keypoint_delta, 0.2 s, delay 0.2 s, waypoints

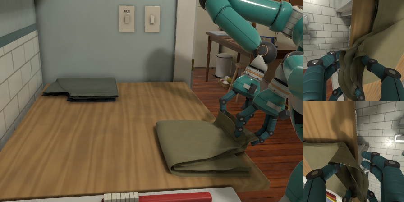R 264 377 914, -41 90 -15, 90 42 8, 34, tips 0 -26 146, 12 25 147, -12 25 147. L 281 376 791, -44 90 4, -89 -43 -17, 35, tips 0 27 146, 12 -25 147, -12 -25 147. Base. Camera 412, 1 33 94, 100 -2 0

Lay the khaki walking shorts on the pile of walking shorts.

R504499501499501498509503500t500498500i500503500m500503500 L507500502495498499503502500t500502500i500498500m500498500 B500500500
